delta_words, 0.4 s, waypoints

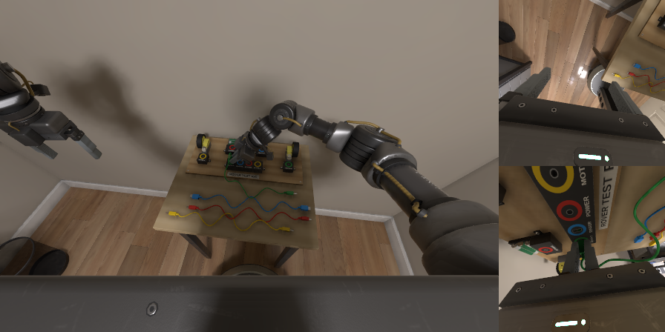R -64 570 451, -58 81 7, -11 0 -99, 11. L -466 365 307, 0 100 0, 100 0 0, 110. Base. Head 0 54. Camera 1423, 0 81 59, 100 0 0

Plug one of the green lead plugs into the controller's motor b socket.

R right 0 tipright 1 open 15 L left 1 down 1 away 3 tipaway 0 B500500500
